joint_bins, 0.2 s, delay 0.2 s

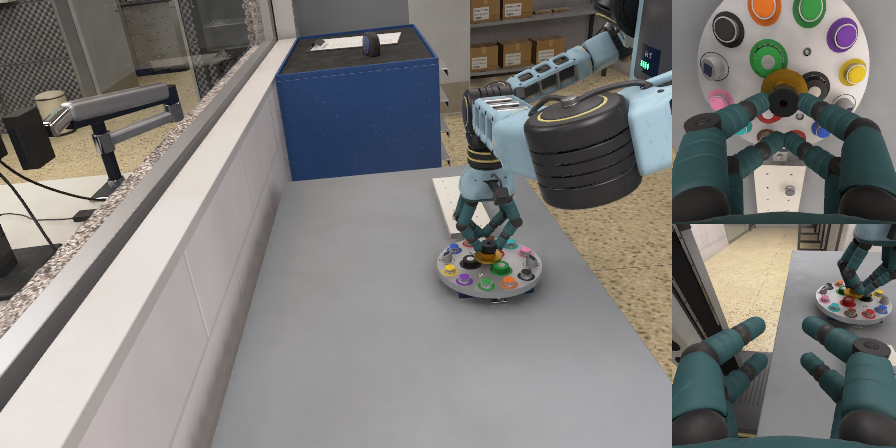R joints -56 51 28 116 130 -86 -19, 216 -250 110, -9 96 -27, 100 9 0, 30, tips 19 -23 131, 19 23 131, -19 23 131, -19 -23 131. L joints 76 13 -97 103 -106 84 93, 358 -31 64, 0 0 -100, 100 3 0, 18, tips 19 17 130, 19 -18 131, -19 -5 126, -19 5 126. Torso joints 657. Base. Camera 540 767 531, 7 -88 -46, -99 -2 -11

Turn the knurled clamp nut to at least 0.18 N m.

128 128 128 128 128 128 128 67 128 128 128 128 128 128 128 128 128 128 128 128 133 131 122 135 131 123 49 8 128 128 128 128 128 128 128 128 128 128 128 128 128 128 128 128
